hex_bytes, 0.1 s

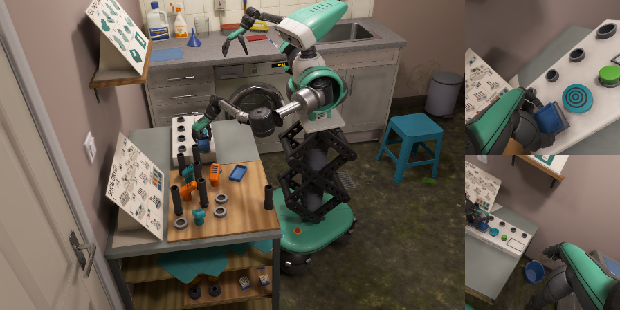R -25 758 1990, 1 98 -20, -100 -1 -10, 96, tips 15 -12 123, 21 106 124, 4 106 125, -13 107 122, -28 104 102. L -206 1030 1576, 7 100 -3, 99 -6 13, 34, tips 15 -12 124, 15 -77 126, 6 -45 63, -10 -43 56, -22 -42 51. Base. Camera 1118, -3 58 81, 100 6 0

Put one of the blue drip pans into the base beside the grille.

8008008008008008000008008008008008008008008008008008008008008008008177E7800800800800CE6800800800800800800800800800800800800800800800800800800
